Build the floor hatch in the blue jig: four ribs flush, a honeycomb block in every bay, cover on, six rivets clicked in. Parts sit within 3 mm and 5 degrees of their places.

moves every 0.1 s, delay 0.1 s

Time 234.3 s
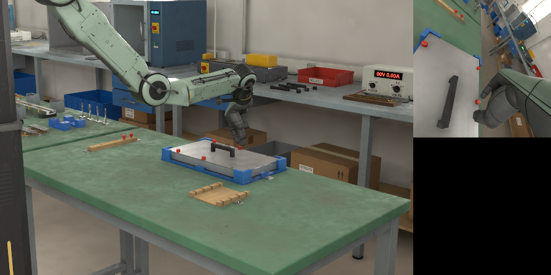C515 R529638761522597495472511595022t519530649i519590651m508553589r487549579e458581689

R442496529501493500500i501491499
R442500530502492500500
R443501530502492501500
R443501530502492501500
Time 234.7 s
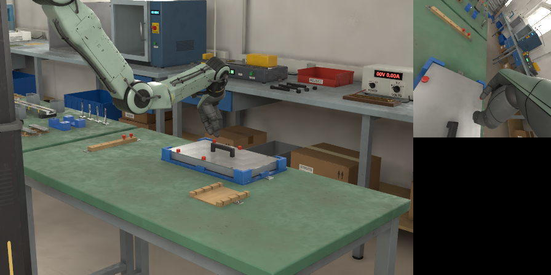C515 R505635774523597500462509592020t519529649i520584650m508553589r487549579e445588691

R441500530502492501500
R441500530502492501500
R442500530502492501500
R443501530502492501500
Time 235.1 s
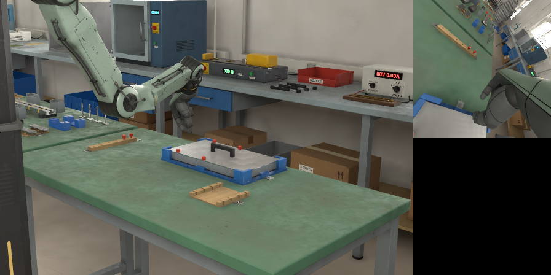C515 R479635788522597505451507587019t519529649i520583650m508553589r487549579e434591695

R443500530502492501500
R443500530502492501500
R443500530503492502500
R442500530503492502500
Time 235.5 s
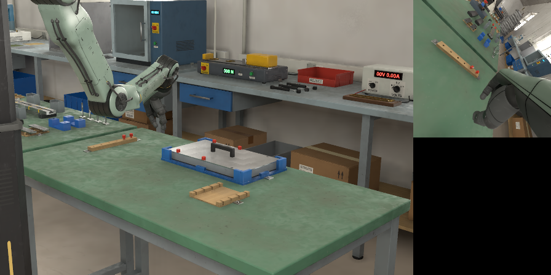C515 R454635802521597510441505581019t519529649i520583650m508553589r487549579e425591700

R443500530502493501500
R446504528502493501500
R453508525502493501500
R470513516502495501500
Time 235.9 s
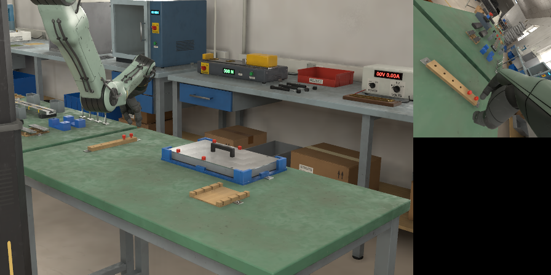C515 R429636815518597514432502573019t519529649i520583650m508553589r487549579e418589707

R488516506
R498513501
R501508500
hold
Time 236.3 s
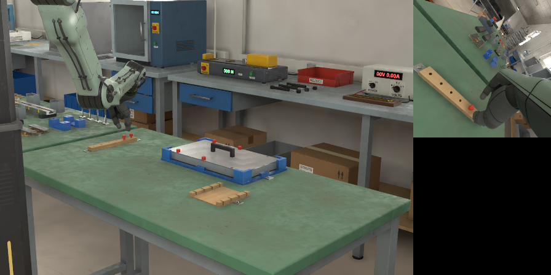C515 R420641820517597516429501570019t519529649i520583650m508553589r487549579e415588709

hold
hold
hold
hold
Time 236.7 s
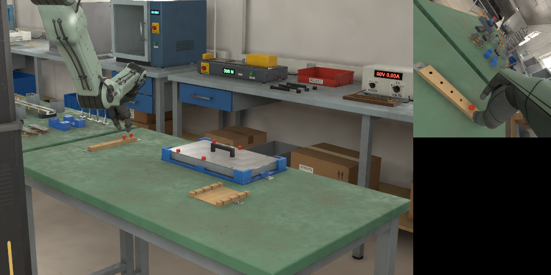C515 R420642820517597517429500570019t519529649i520583650m508553589r487549579e415588709

hold
R501506498t500501500i500499500
R502511497t500505500i500495500
R501514498
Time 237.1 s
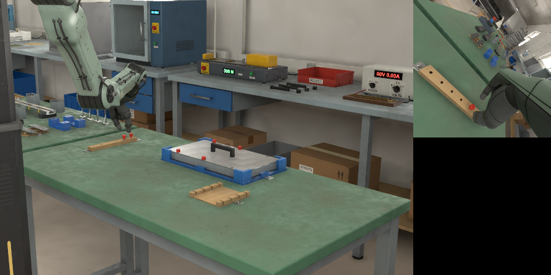C515 R421643820517597517429500570019t519529649i520583650m508553589r487549579e415588709

R500513500t500505500i500495500
R500511500t500505500i500495500
R500508500t500504500i501495500
Rt500505500i501495500
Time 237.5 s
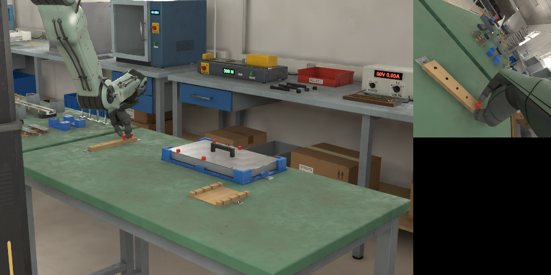C515 R421649819517597517429500570010t519535649i520577650m508553589r487549579e415588709

Rt500505500i501495500
Rt500505500i500495500
Rt500505500i500495500
Rt500503499i500497499
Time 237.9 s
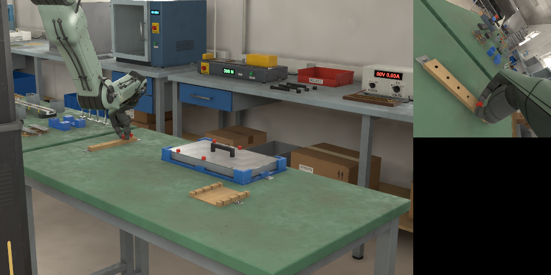C515 R421650819517597517429500570002t519541649i521572650m508553589r487549579e415588709

Rt501508497i501492497m500500498r500500498
Rt501513495i502487495m500499496r500500496
Rt501513495i502487495
R500498500t501513496i502486496m500500496r500500497
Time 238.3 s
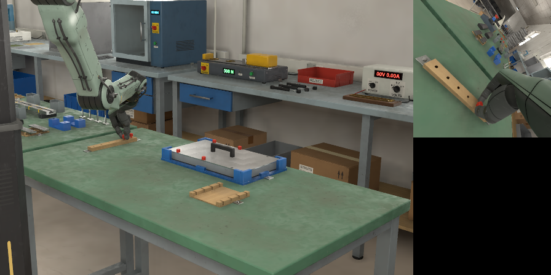C515 R421650819517597517429500570000t520542648i521570650m508552588r487549577e415588709

R500494500m500500496r500500497
R501484500m500500496r500500497
R502474498i502486495m500500496r500500497
R510464489500501501500m500500496r500501497
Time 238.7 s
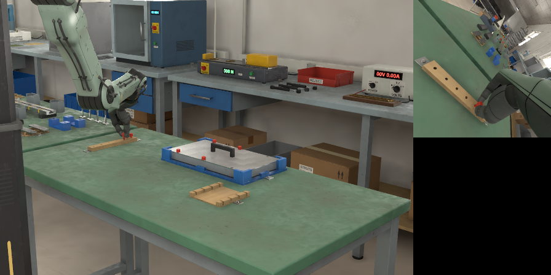C515 R421647819517597517429500570000t519543648i521570650m508552582r487549573e415588708

R520461478499503501500
R532473465499505500500i502487495m500500497r500501497
R540489457499506500500
R544499453499507500500m500501498r500501498
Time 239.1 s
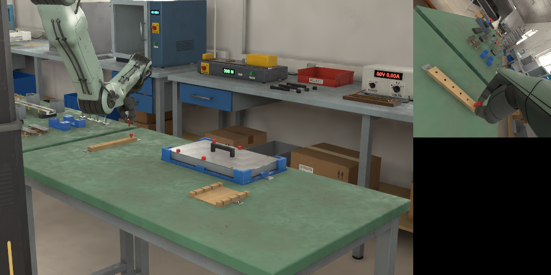C515 R429632810517597517432500573000t519542648i521570650m508552578r487550570e417592702

R545501453499507500500
R544502452499506500500m500501499r499502499
R544501452499507500500
R544501452499507500500
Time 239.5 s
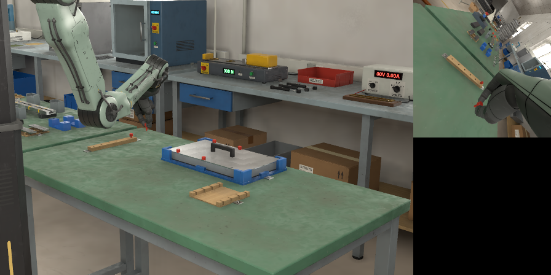C515 R448632790518597515440499580000t519542648i521570650m508553576r486551568e420598687

R545501452499507500500
R545501453499507499500
R544501453499506499500
R544501452499506500500
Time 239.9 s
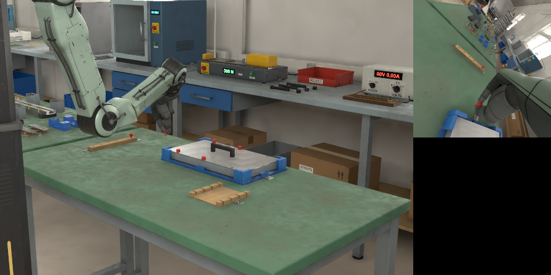C515 R467631769520597513448499586000t519542648i521570650m508554576r486552567e422601676

R545501452499507500500
R545501452499507500500
R544501453499507500500
R545501453499507499500
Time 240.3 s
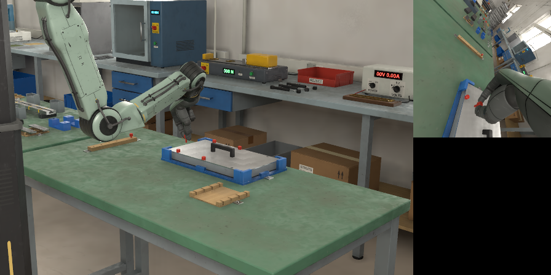C515 R486632748521597511457499590000t519542648i521570650m508554576r486552567e426602669

R545500452499507499500
R545500452499507500500
R544502453499507500500
R543504455499506499500
